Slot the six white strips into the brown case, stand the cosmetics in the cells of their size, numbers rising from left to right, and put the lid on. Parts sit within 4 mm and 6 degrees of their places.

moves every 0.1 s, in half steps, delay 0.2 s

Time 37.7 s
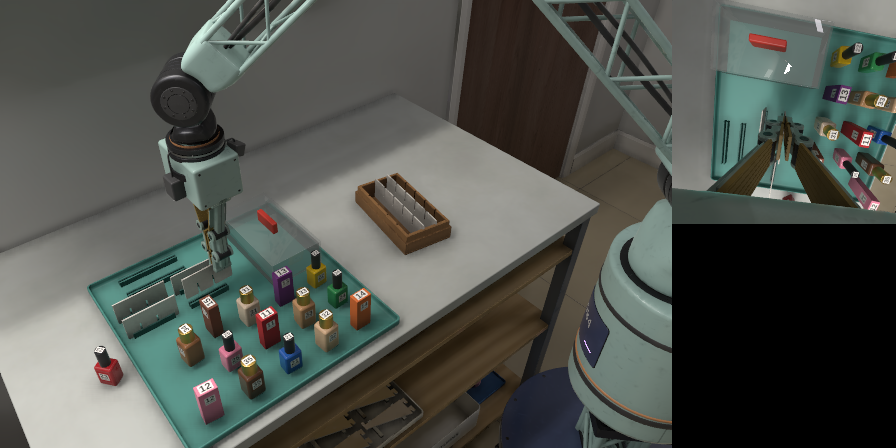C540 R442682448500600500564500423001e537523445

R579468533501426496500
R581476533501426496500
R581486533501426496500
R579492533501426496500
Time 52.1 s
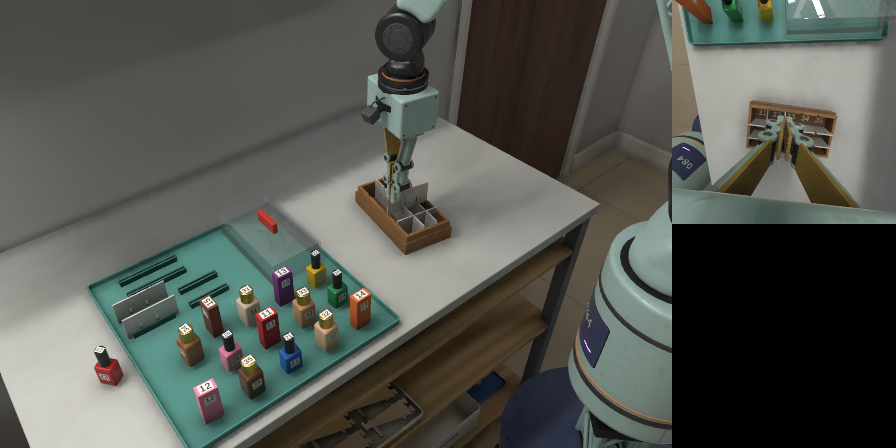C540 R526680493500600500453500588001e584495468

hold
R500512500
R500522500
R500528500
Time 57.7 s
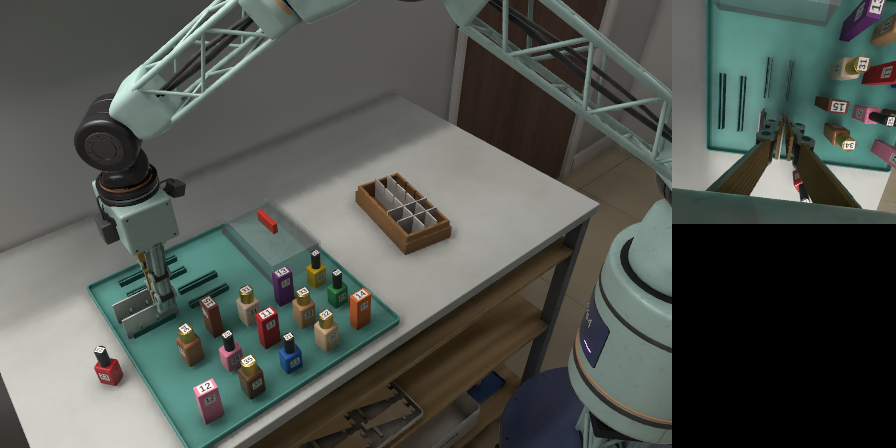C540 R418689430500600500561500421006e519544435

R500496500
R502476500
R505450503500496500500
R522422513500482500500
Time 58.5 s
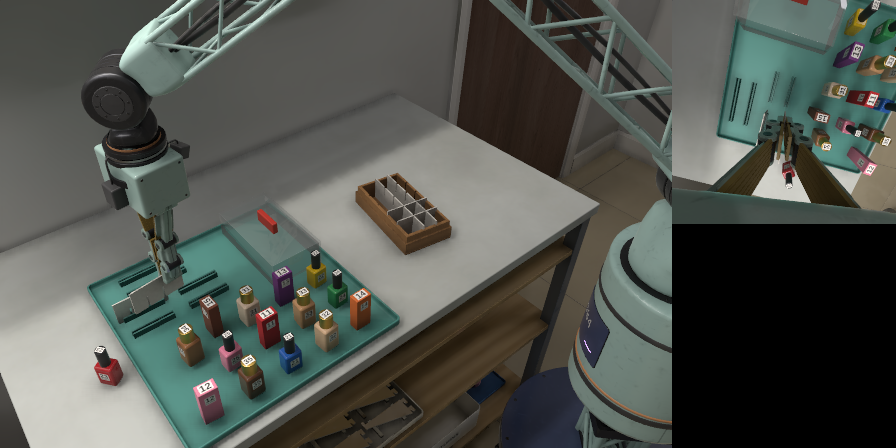C540 R425672435498600500575501434001e528533437

R587476559501428494500
R585486557501430494500
R585494557503432495500
R585498559503430497500
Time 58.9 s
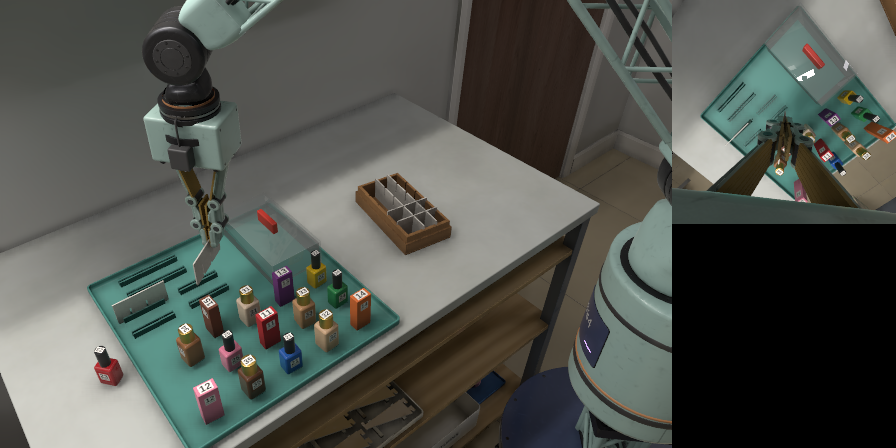C540 R444665448498600499598502482001e544518444

R585500559501430496500
R585500557501432494500
R583500556503432495500
R583500558503432497500
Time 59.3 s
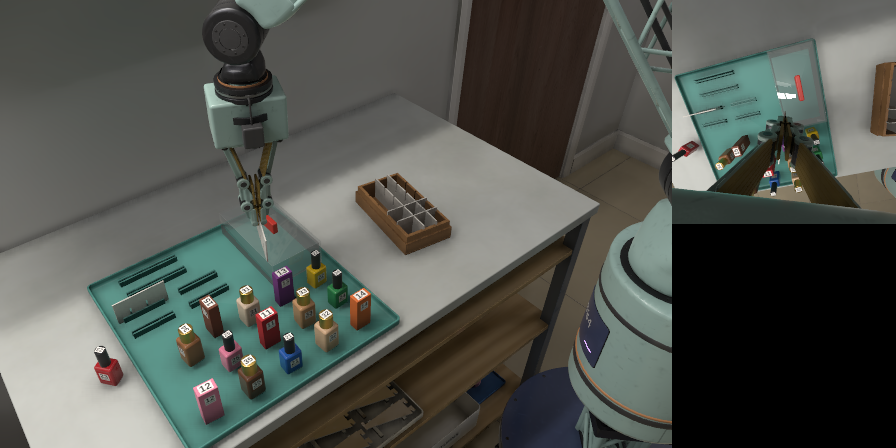C540 R462664460498600499594502534001e556509450

R583500558503432497500
R583502556503432497500
R581502556503434497500
R579502555503434497500
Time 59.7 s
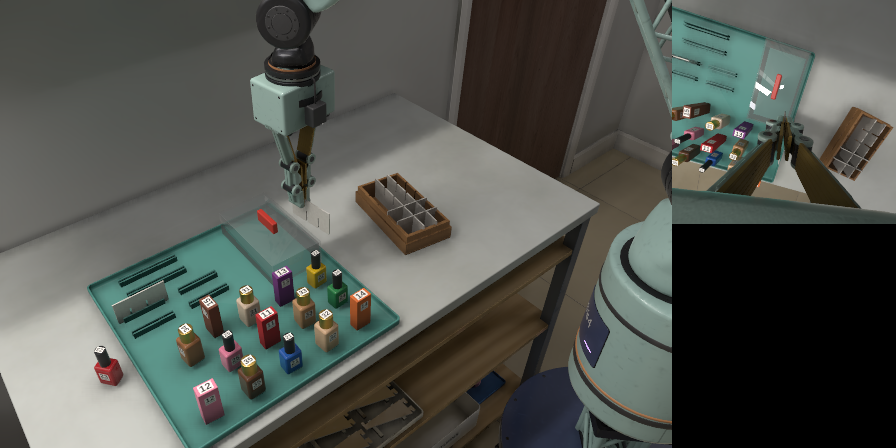C540 R481664473498600499564502577001e567502456

R579502555501434496500
R581504556503434497500
R579508555503436497500
R578512553503436497500
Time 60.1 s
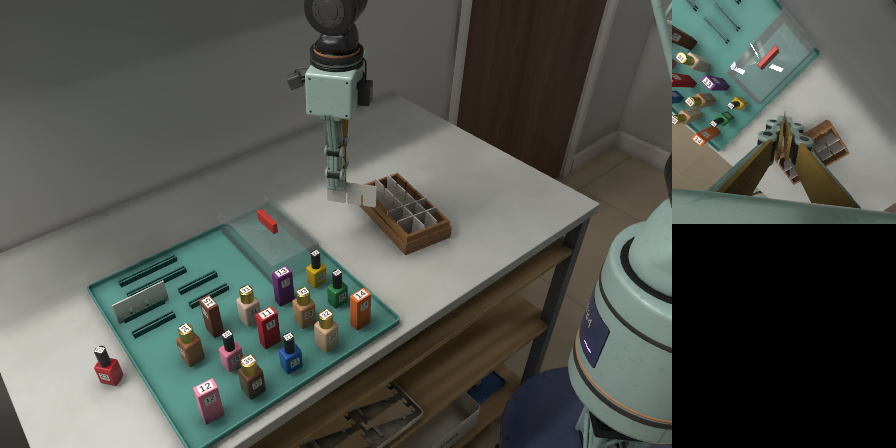C540 R498664485498600499518501598001e578497461

R576520553503436497500
R571530549503442497500
R558538540503452497500
R534538522503472497500
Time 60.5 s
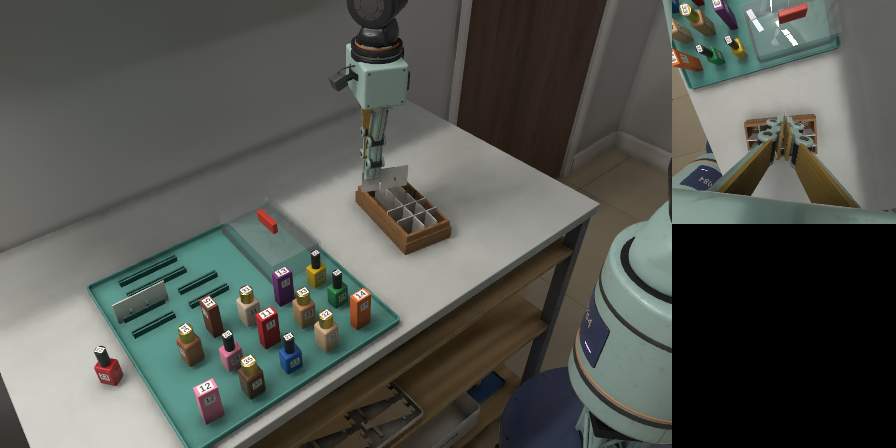C540 R514667496498600499475501597001e587494467

R512532509
R501522502503498497500
hold
R498502500
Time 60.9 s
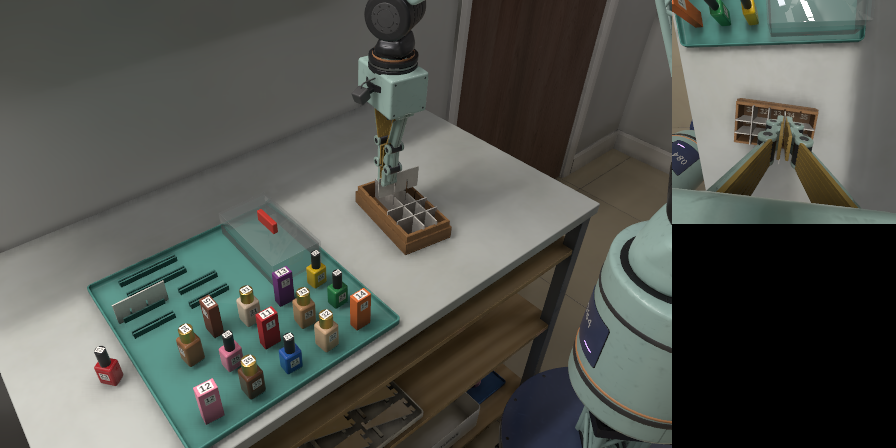C540 R522675501500600499453500588001e586495471

hold
hold
hold
R500510500
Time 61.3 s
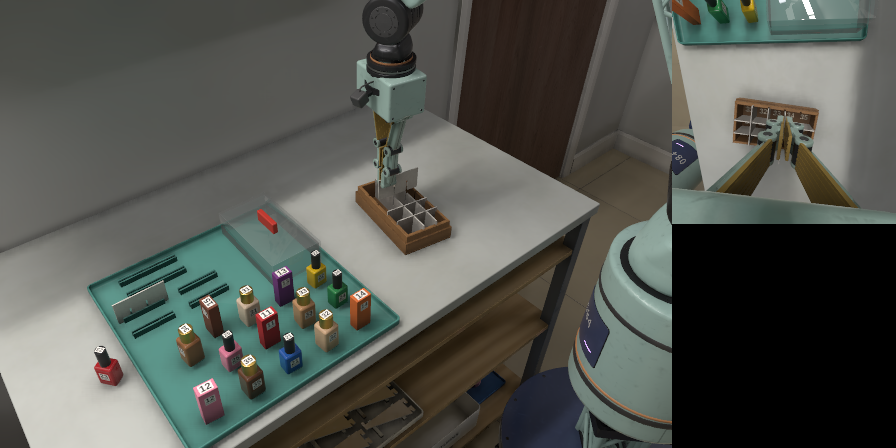C540 R522676501500600500453500588001e584496471

R500520500
R500520500
R500510500
R500502502
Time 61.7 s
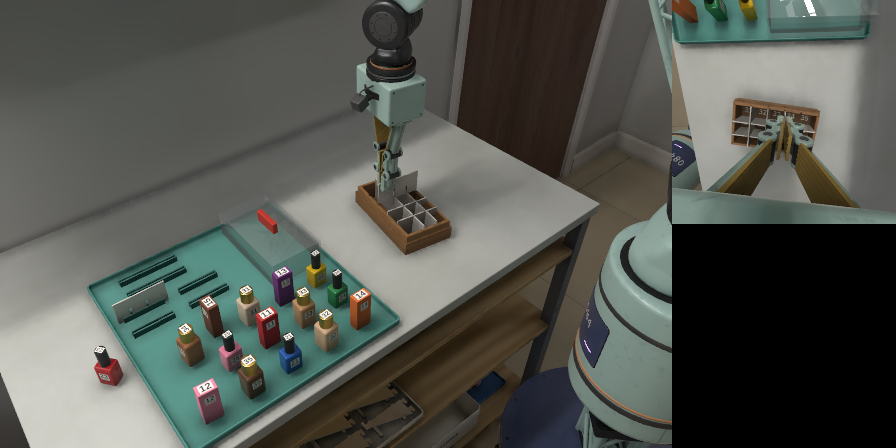C540 R522678501500600500453500588001e583497472

R500500502
R500500500
R501502496
R500504498
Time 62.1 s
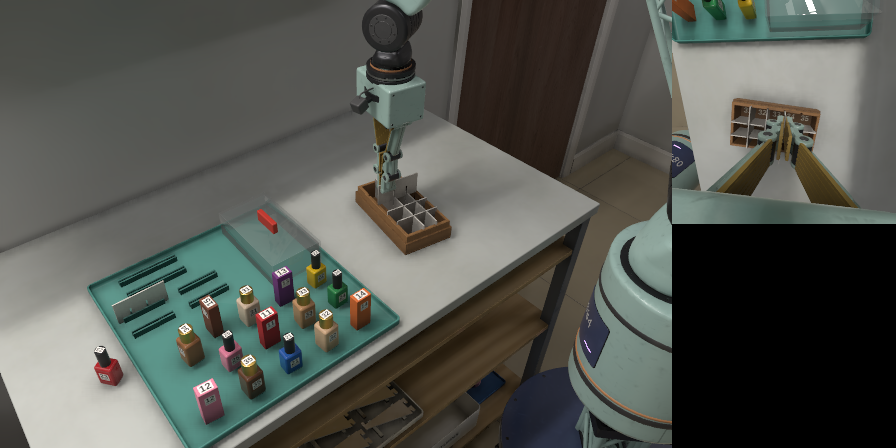C540 R522679502500600500453501588001e582497473

R500506502
hold
hold
hold
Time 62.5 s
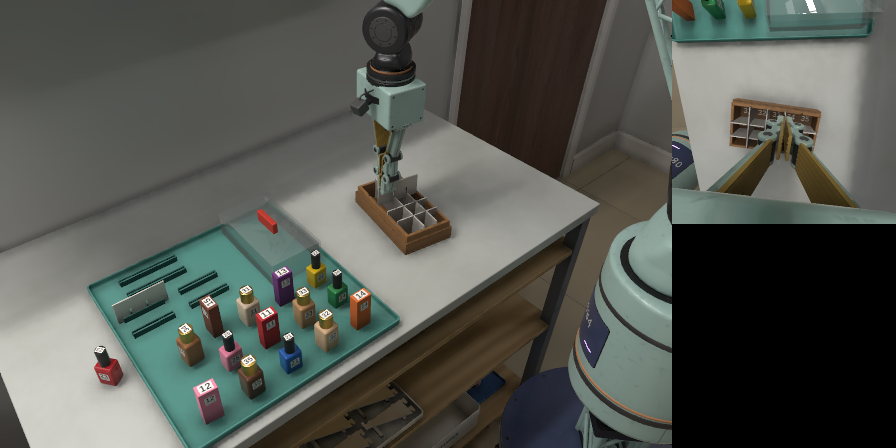C540 R522680501500600500453500588001e581498473

R500510500
R500522500
R500530500
R500530500
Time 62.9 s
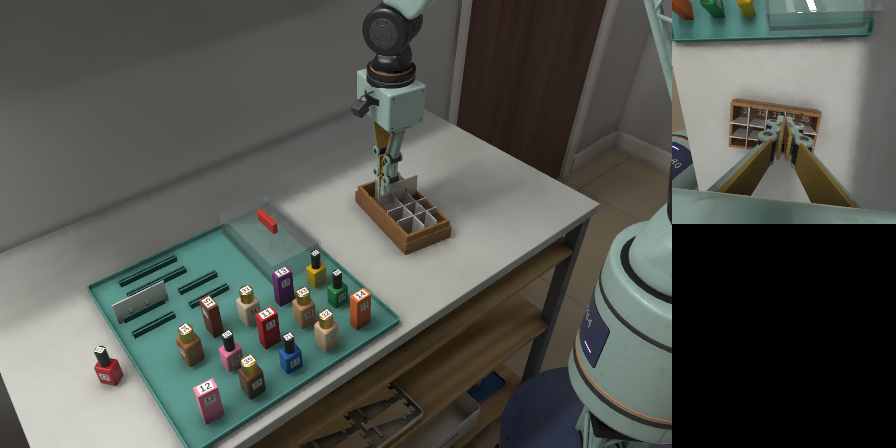C540 R522682501500600500453500588001e580498473

R500526500
R500522500
R500516500
R500510500
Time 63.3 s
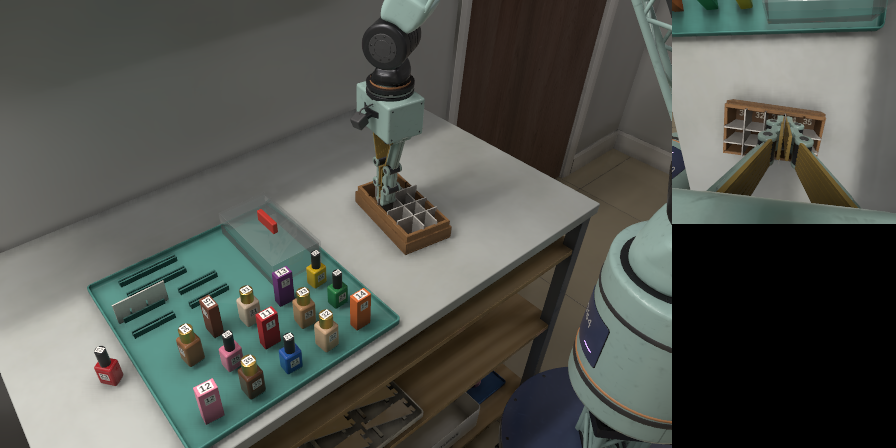C540 R522687501500600500453500588001e576501476

hold
hold
R500502500500500500510
R500502500500500500506
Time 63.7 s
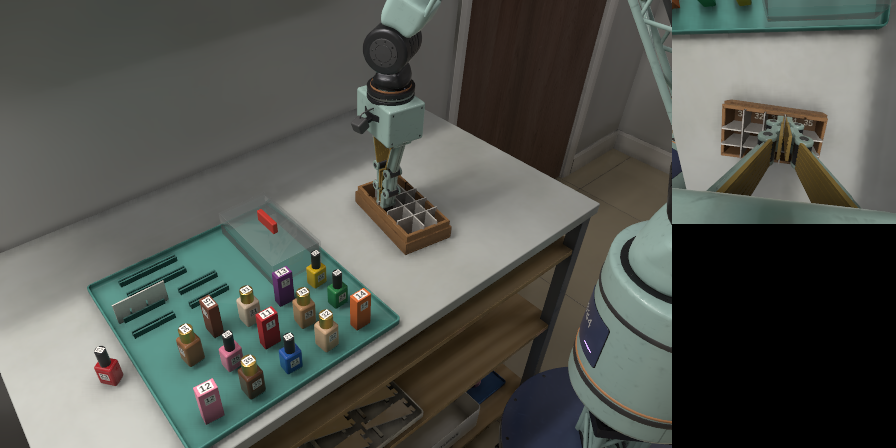C540 R522689501500600500453500588001e574502477

hold
hold
R498484500500502500500
R495456497500504500500
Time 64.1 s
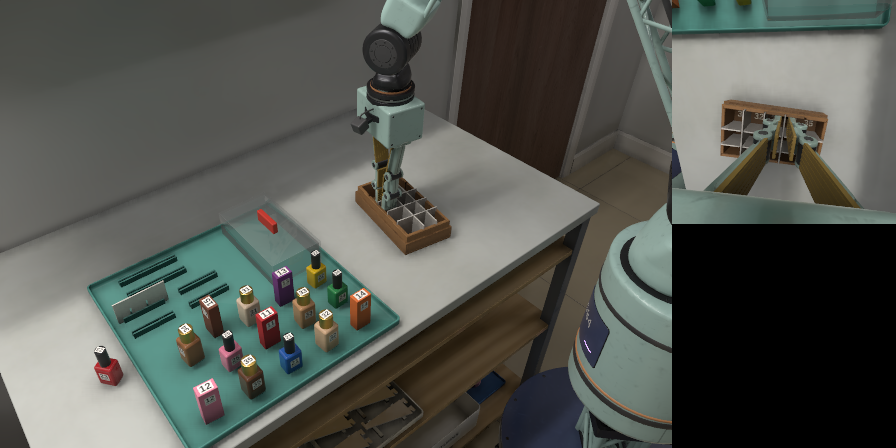C540 R522690501500600500453500588012e574502477

R475438486500520500500
R444440468500544500500
R422452457500558498500
R414466453500564498500
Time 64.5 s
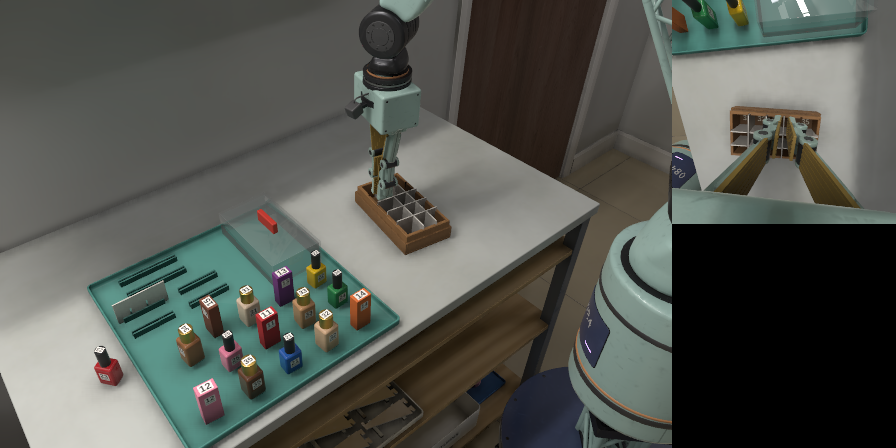C540 R518680499499600500463500593012e579499473

R412480453498566500500
R413490451498566501508
R413496451499568504500
R411498451499568504500
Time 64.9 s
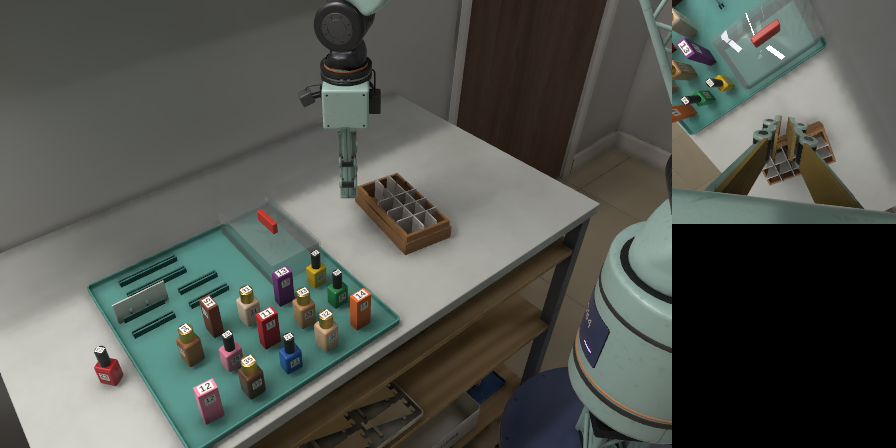C540 R502673490501600501505499600012e574499465

R411500451497568503500
R409500450497568503500
R409502450499568504500
R409504450499570504500
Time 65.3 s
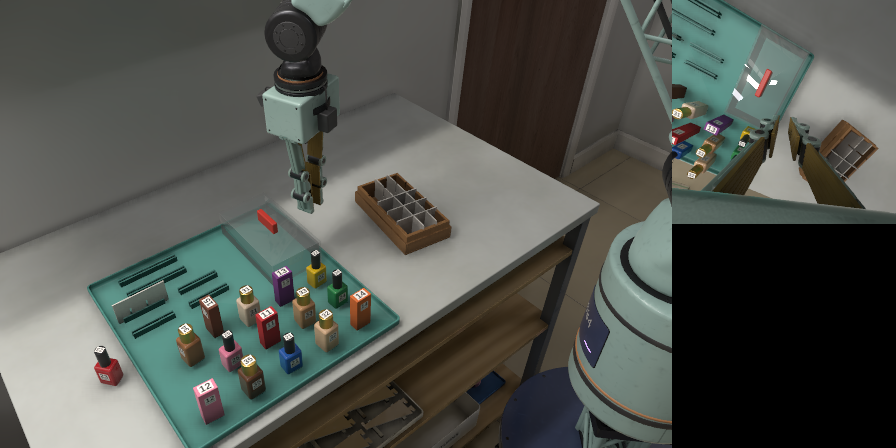C540 R480672478501600501559499581020e564505460

R409504450499570504500
R409502450499568504500
R409502448499568504500
R409502450499570504500
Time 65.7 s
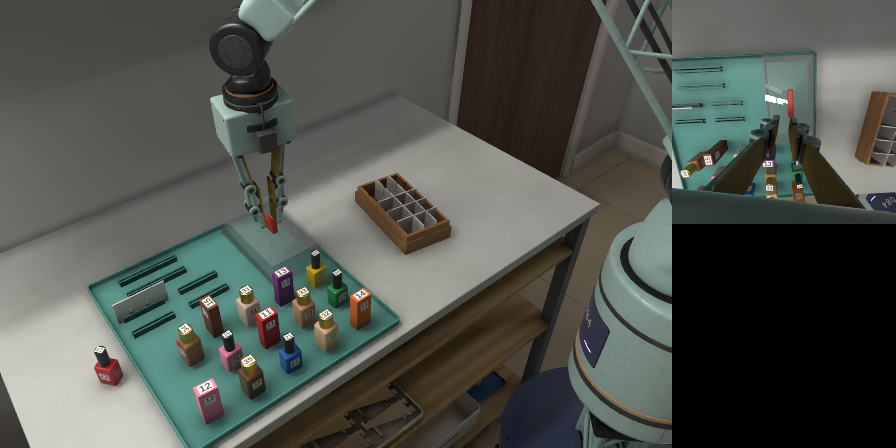C540 R461672467502600501592498539020e552512455

R407504450499570504500
R406506447499570504500
R406508447499572504500
R405512449499572506500
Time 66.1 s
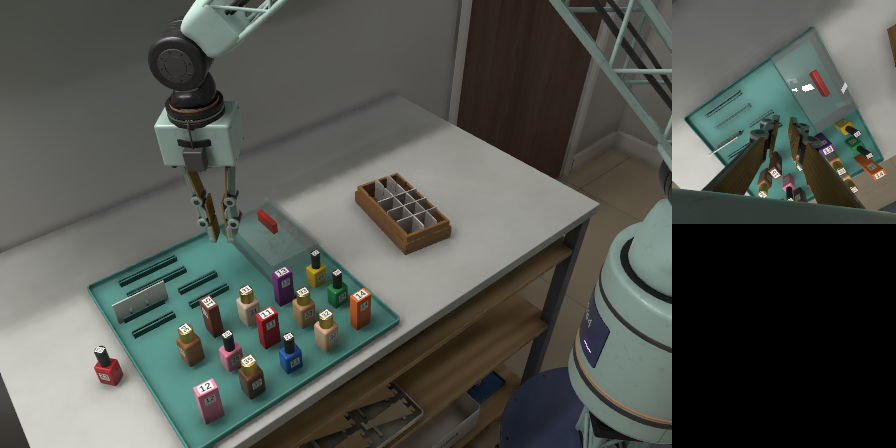C540 R443672457502600501600498493020e539522449

R407516450499570506500
R413524451499566504500
R422534457499558504500
R449538474499538506500
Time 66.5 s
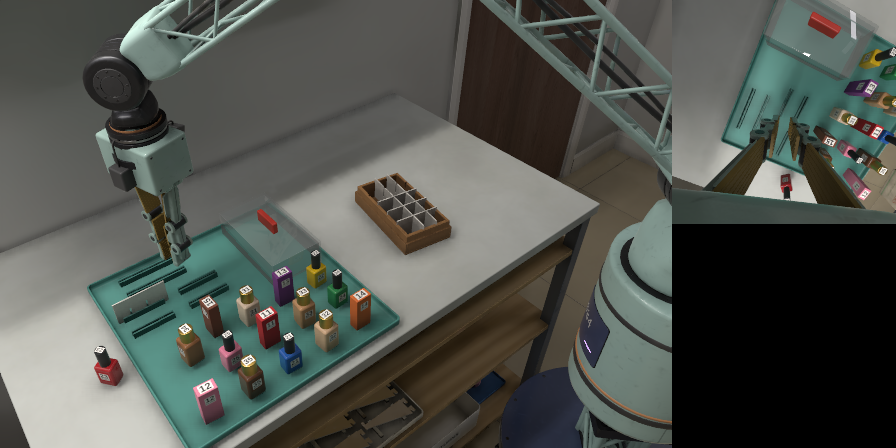C540 R420674444502600500578499437020e526535443

R478536489499516506500
R496522499
R500512500499500504500
hold
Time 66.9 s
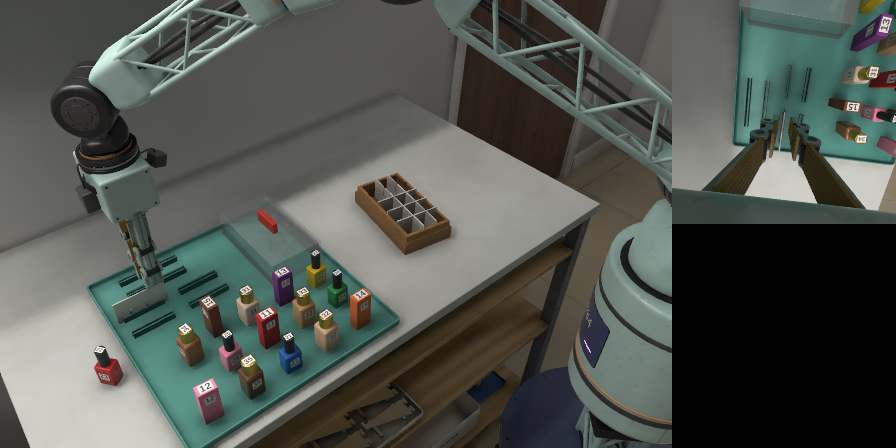C540 R411682439501600500561499421020e517546440

hold
hold
R500524502
R501546502
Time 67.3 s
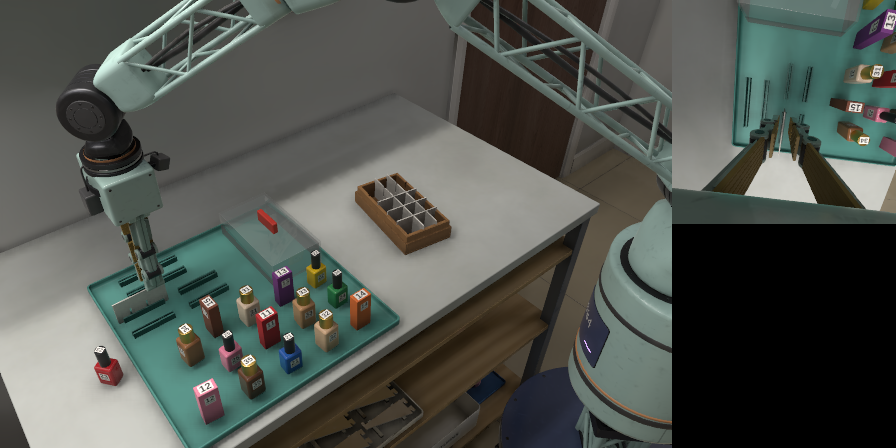C540 R411682439500600500561500421020e518546440

R501542502
R502516500500500500480
hold
hold
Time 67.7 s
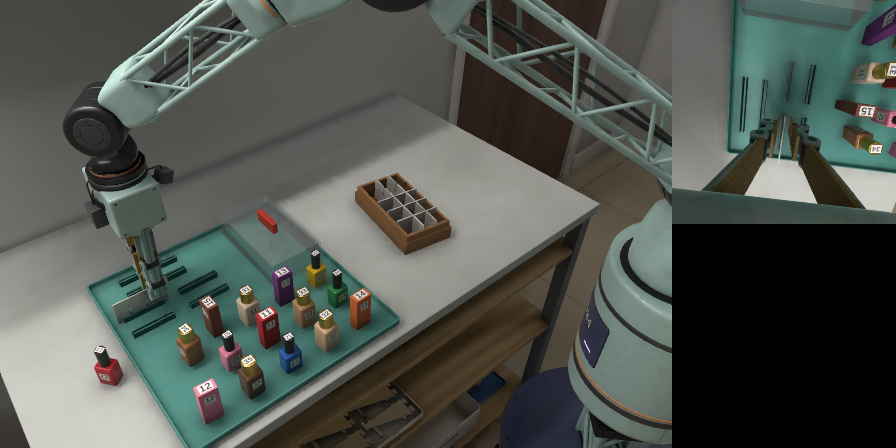C540 R412689440500600500561500421020e516549440

hold
hold
hold
R500496500
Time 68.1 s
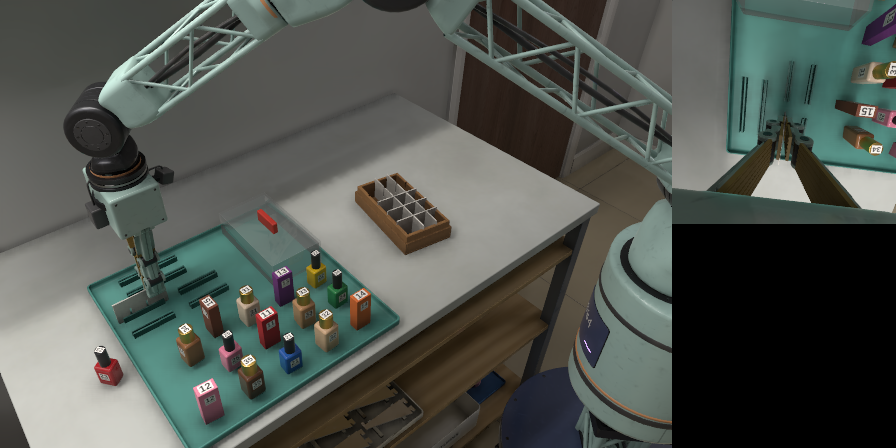C540 R412689440500600500561500421001e516549440

R500476500
R503450503500496500500
R524422514500482500500
R545410529500466500500
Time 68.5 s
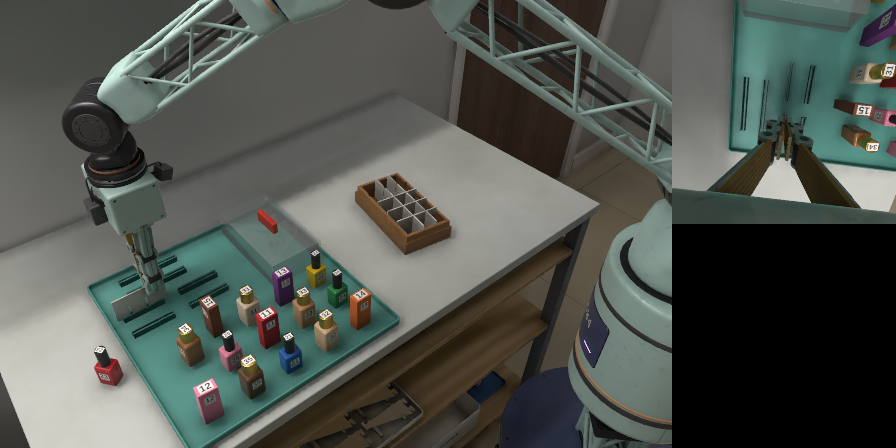C540 R412686440500600500561500421001e516548440

R568420544500448500500
R582444554501434496500
R587466557501430494500
R589478558501430494500
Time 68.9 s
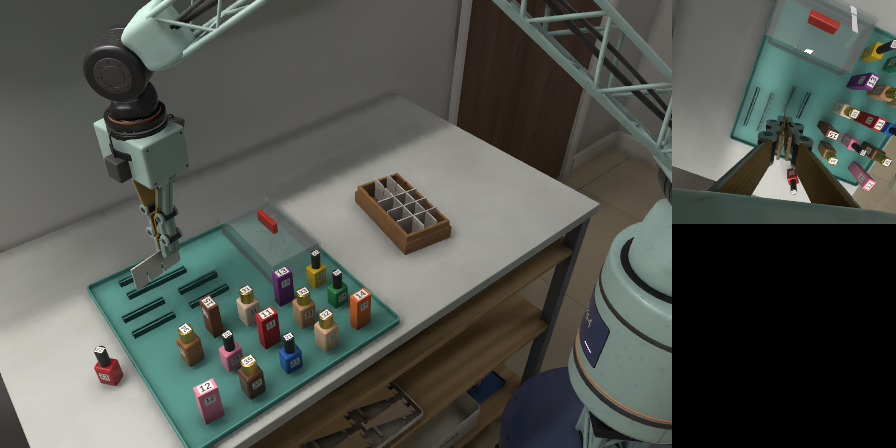C540 R421670446498600500579502439001e528533443

R589488558501430496500
R587492557501432496500
R585496557501432494500
R583500556501432494500
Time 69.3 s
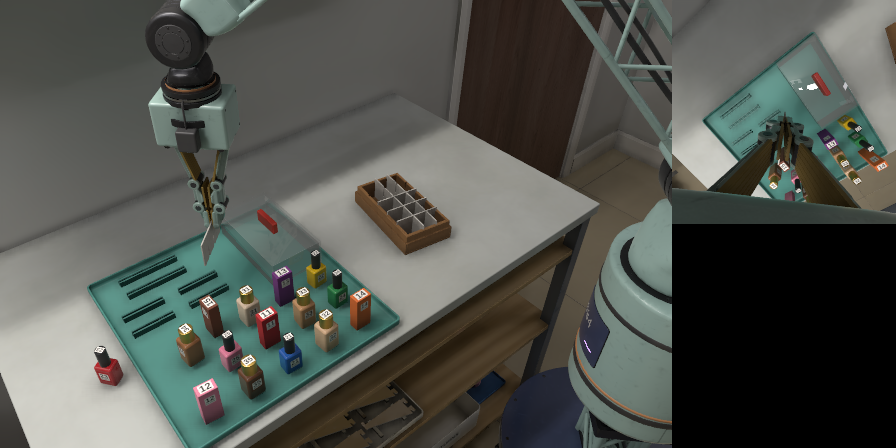C540 R442664460498600500600502495001e543519450

R585500557503432497500
R587500557503430497500
R587500557503430497500
R585502557501432496500
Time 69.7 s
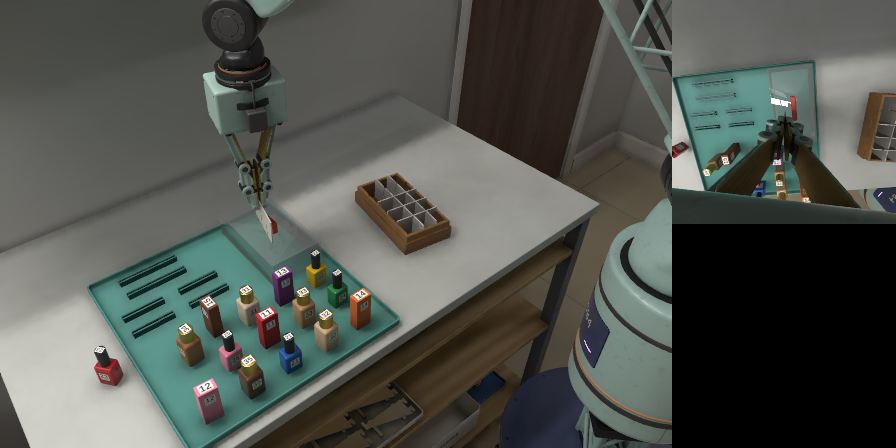C540 R461664472498600499589502546001e555510456

R584500554501434496500
R582500554503434497500
R582502554503434497500
R584504554503434497500
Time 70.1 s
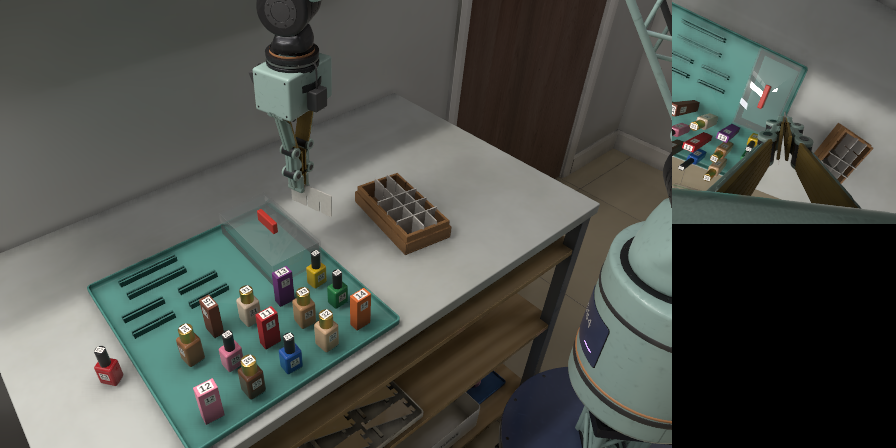C540 R480664485498600499554502584001e566503462

R582504554503436497500
R582506554503436497500
R582512554503436497500
R578520553503438497500
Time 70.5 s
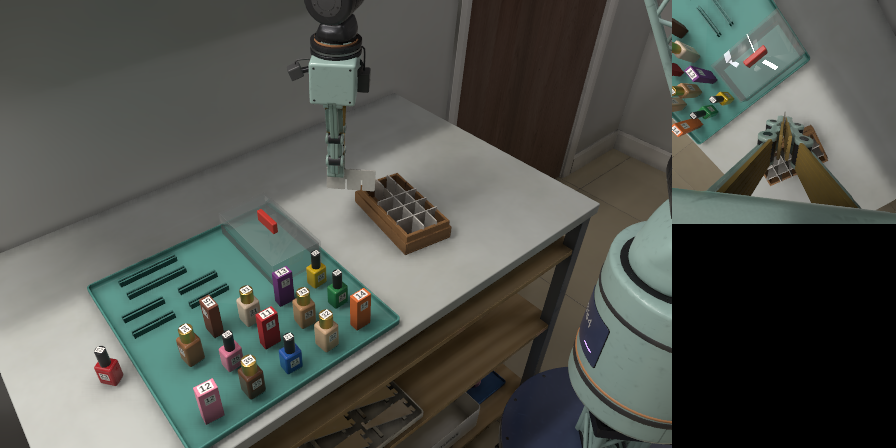C540 R498665497498600499506501600001e577498467

R571528549503442497500
R560538541503452497500
R538540523503472497500
R512534509503488497500
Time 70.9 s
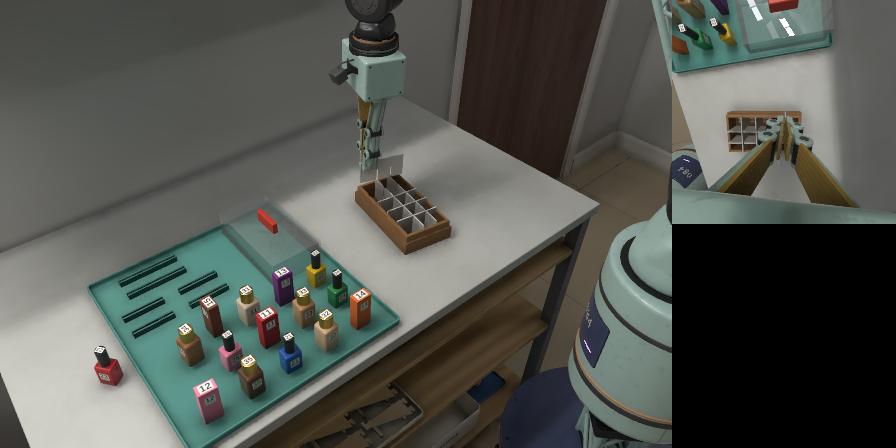C540 R513669507498600499465500594001e585496473

R500522502
hold
hold
hold
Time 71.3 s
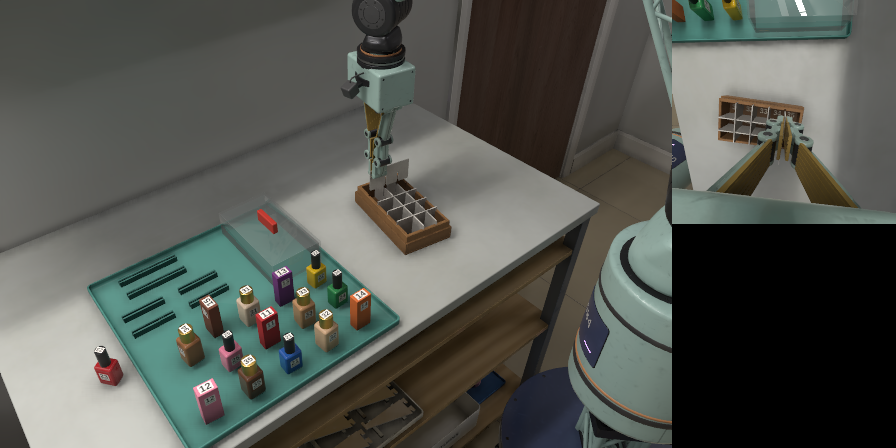C540 R518676510500600500452500588001e582498476

R500504500
R500512500
R498520500
R498518500
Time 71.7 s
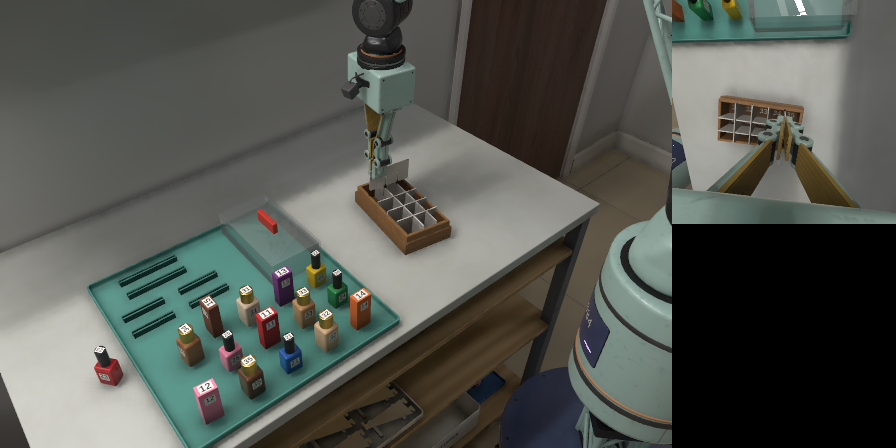C540 R518676510500600500453500588001e582498476

R498510500
R500502502
hold
R500500500
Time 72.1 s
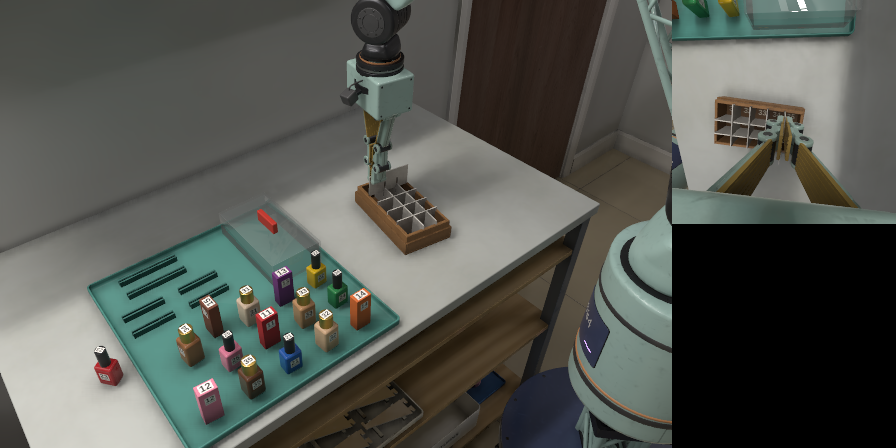C540 R517679510500600500453500588001e579500477

R501502496
R500504498
R500506500
R500504502
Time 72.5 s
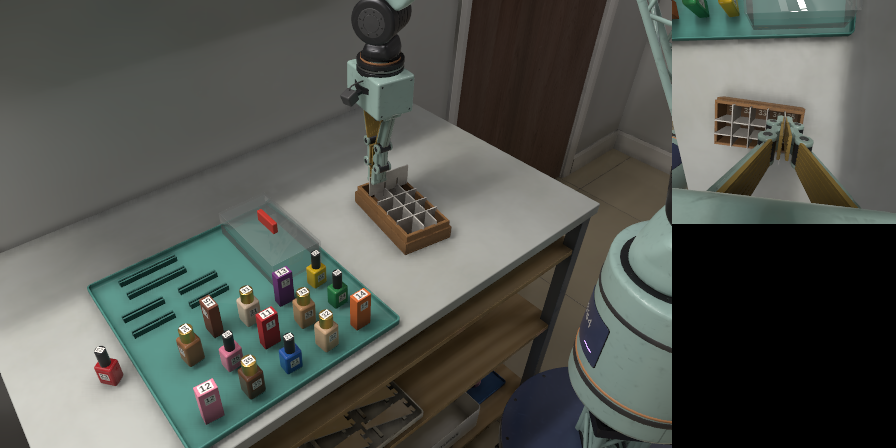C540 R517680509500600500453500588001e579500477

hold
hold
hold
R500512500
R500524500
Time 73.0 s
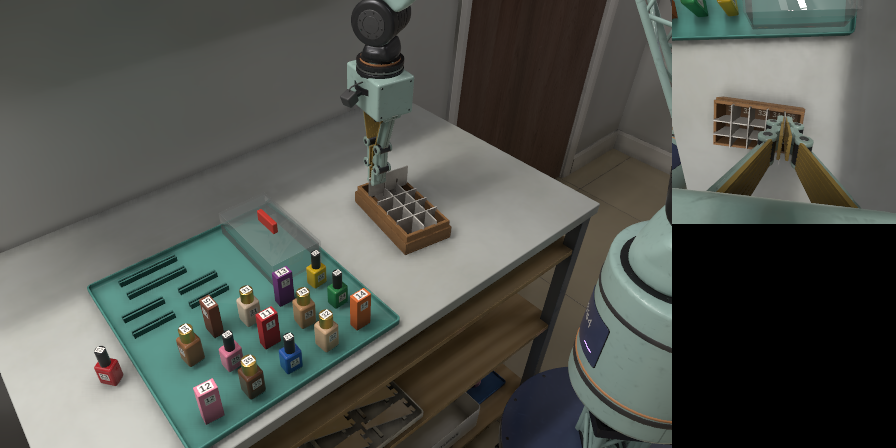C540 R517680510500600500453500588001e578500478

R500530500
R500528500
R500526500
R500522500
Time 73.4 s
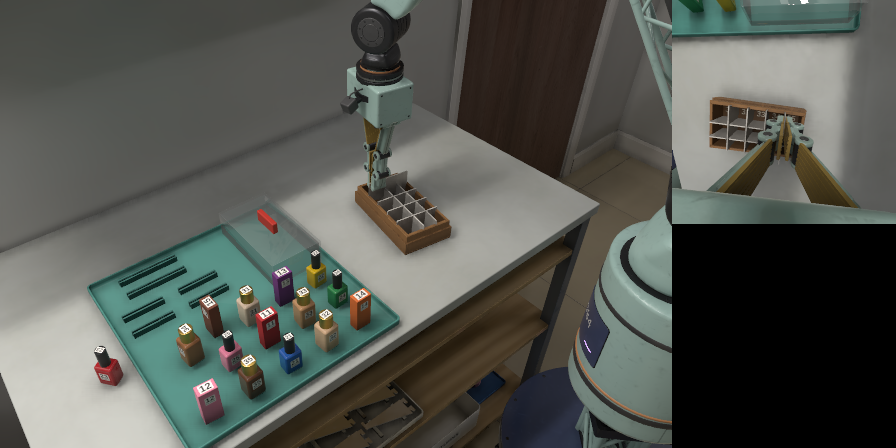C540 R517684510500600500453500588001e576502479

R500516500
R500510500
hold
hold
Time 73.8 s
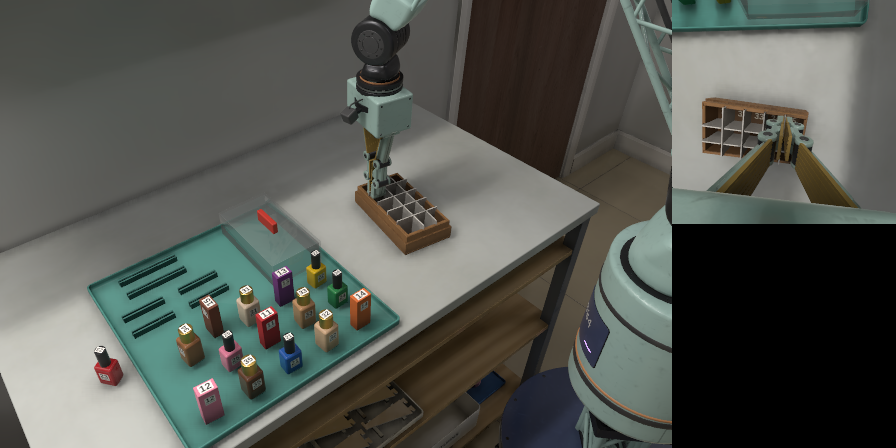C540 R517689510500600500453500588001e572504481

R500502500500500500510
R500502500500500500506
hold
hold
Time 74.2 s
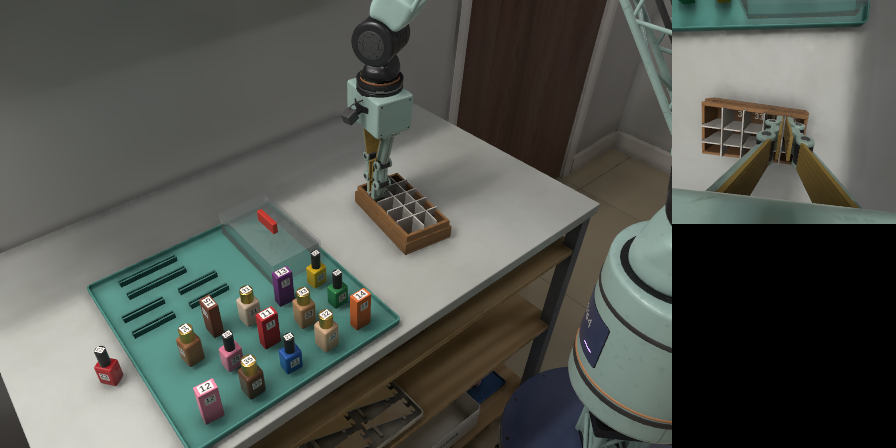C540 R517690510500600500453500588012e572504481

R500484500
R500458500
R491438484
R475434457500498500500
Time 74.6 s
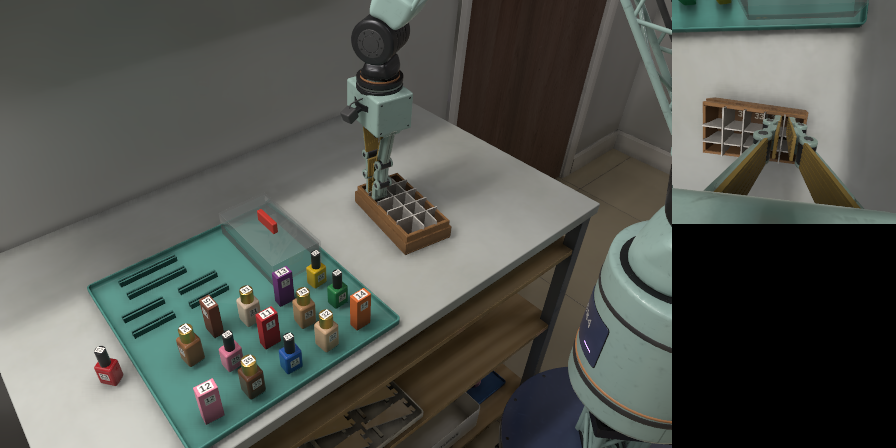C540 R517687510500600500453500588012e573504481

R460446427500496498500
R447464403500494498500
R437482391498494500526
R438490387498494500500
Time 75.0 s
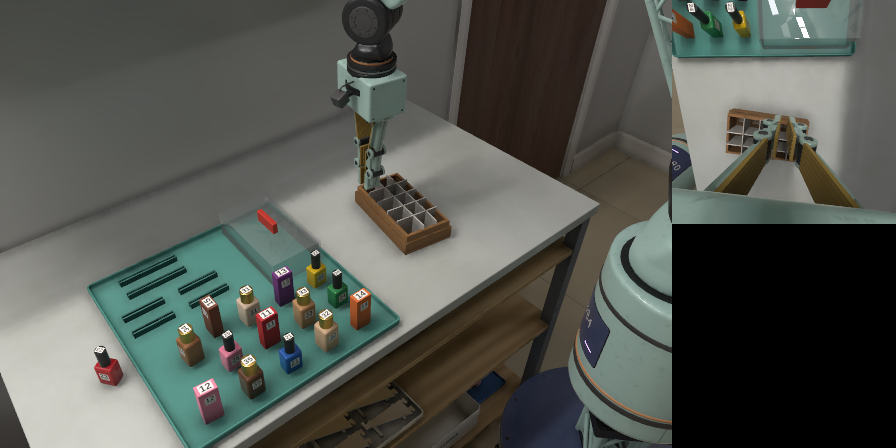C540 R511674498500600501451499587012e580498471

R438496387496494501500
R435500384496494501500
R436502385496494501500
R436502385495492503500
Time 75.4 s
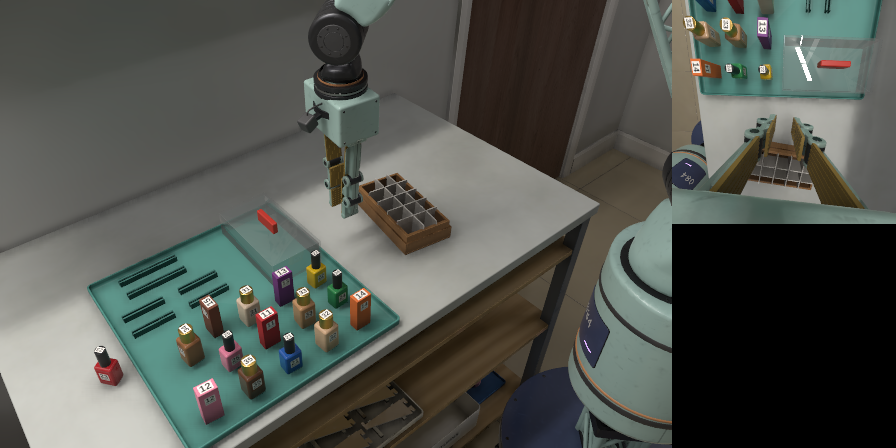C540 R497672474501600502447499585037e574498458

R436500387495492503500
R436502385496494501500
R436506385496494501500
R438506387495494503500
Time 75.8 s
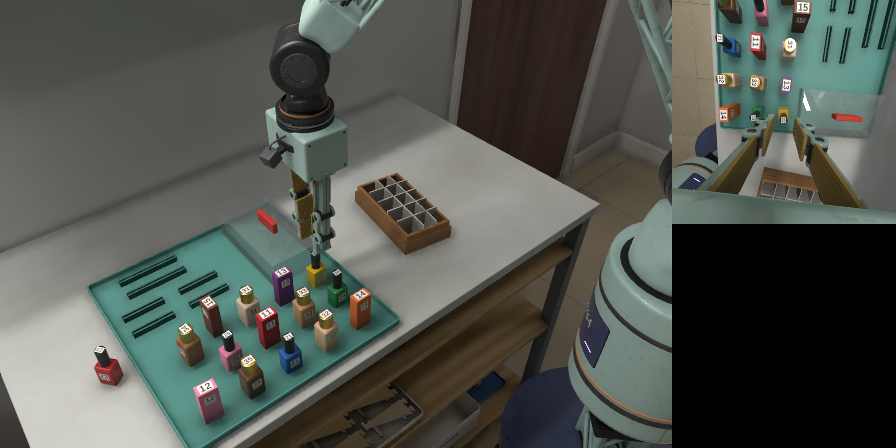C540 R484672449501600502443499582038e566502445

R441510394493494503500
R450512406495494503500
R461514429495496503500
R476514453
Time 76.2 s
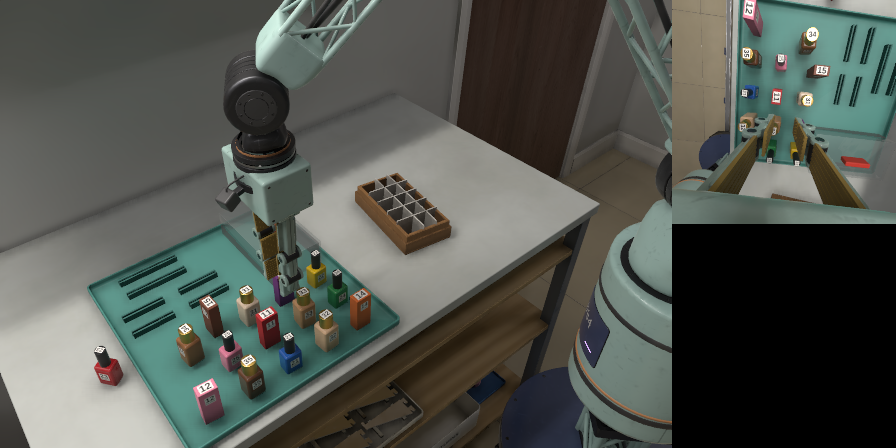C540 R471673425501600502440499580038e557508433

R485514476
hold
hold
hold
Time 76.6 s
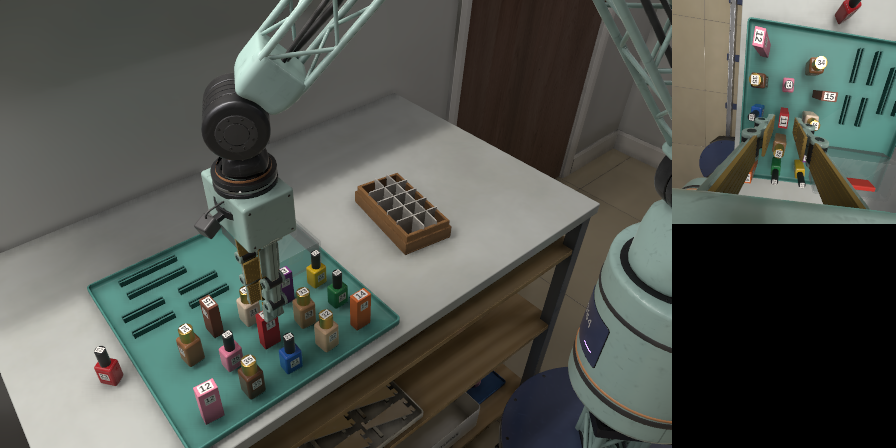C540 R466676416501600501439500579038e552512427

hold
R498528500
R498550500
R498544500
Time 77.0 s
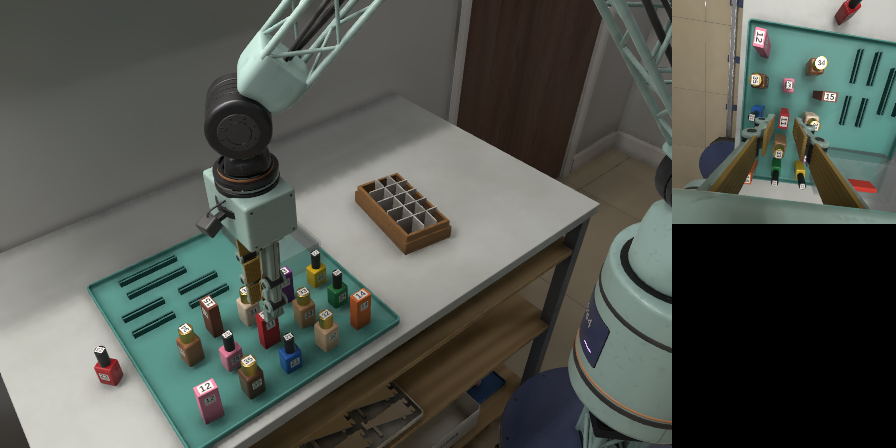C540 R466676416500600500439500579038e553511428

R500516500500500500478
hold
hold
hold
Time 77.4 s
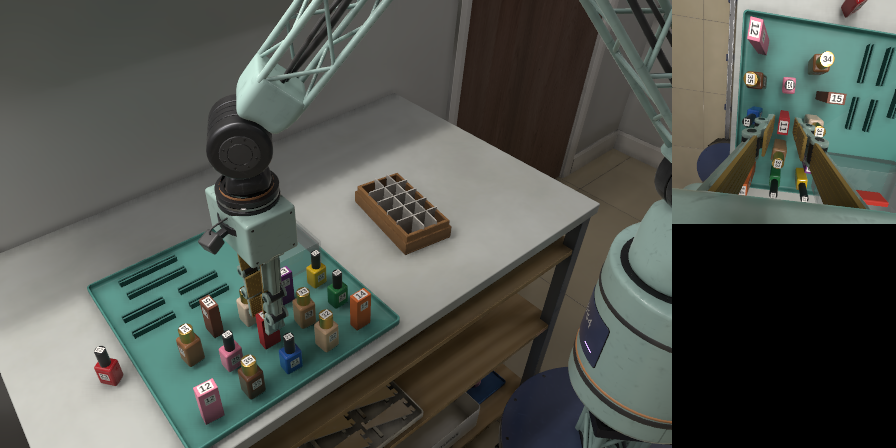C540 R466683416500600500439500579037e548515427

hold
hold
R500496500500500500495
R502474500
R503444503500498500500
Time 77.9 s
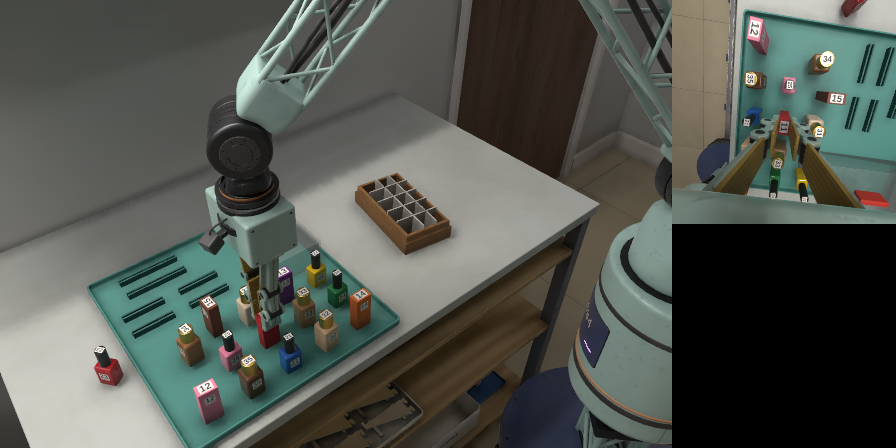C540 R466683416500600500439500579019e548515427

R515410514500492500500
R532396528500484500500
R562412551500470500500
R584444573500460498500
